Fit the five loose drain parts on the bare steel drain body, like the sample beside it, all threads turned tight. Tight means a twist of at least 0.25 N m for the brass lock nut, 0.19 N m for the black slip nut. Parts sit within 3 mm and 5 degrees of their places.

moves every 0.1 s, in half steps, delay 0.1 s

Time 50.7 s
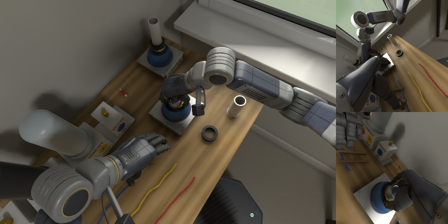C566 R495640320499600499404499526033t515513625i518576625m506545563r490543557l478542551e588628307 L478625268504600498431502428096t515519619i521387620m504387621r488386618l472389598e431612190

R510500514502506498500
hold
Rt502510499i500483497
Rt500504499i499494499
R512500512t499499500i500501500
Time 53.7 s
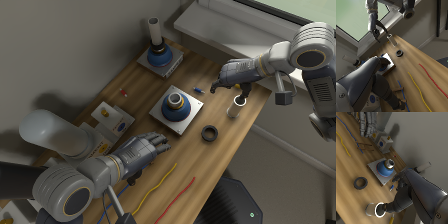C566 R541625320500600501403500526049t515503625i515591626m506543574r490540566l479539559e615631292 L479625268504600498431502428096t515519619i521387620m504387621r488386618l472389598e431612190

R542498497e548484483
R520498498e524490494
Re508496500
R500500498
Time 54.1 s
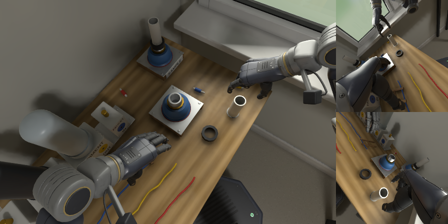C566 R549625319501600501403500526049t515503625i515591626m506543574r490540566l479539559e621629290 L479625268504600498431501428096t515519619i521387620m504387621r488386618l472389598e432612190

hold
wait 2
Ri501501500m500500501
Rt500497500i503505500m499501512
Rt500491500i505510500m499514535
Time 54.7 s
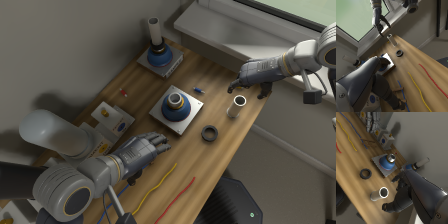C566 R549625319501600501403501526049t515503625i515591626m506543575r490540566l479539559e621629290 L479625268504600498431501428096t515519619i521387620m504387621r488386618l472389598e432612190

Rt500487499i506513499m499537546
Rt500489498i506510498m501557536
Ri504505499m501549516
Rt500497499
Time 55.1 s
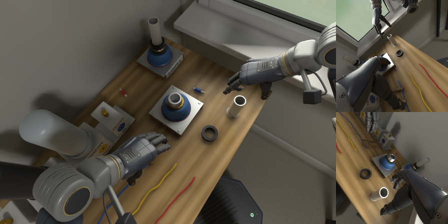C566 R549625319501600501403501526091t515490624i522604625m505588625r490540566l479539559e621629290 L479625268504600498431501428096t515519619i521387620m504387621r488386618l472389598e432612190

Rm501511499
hold
hold
hold
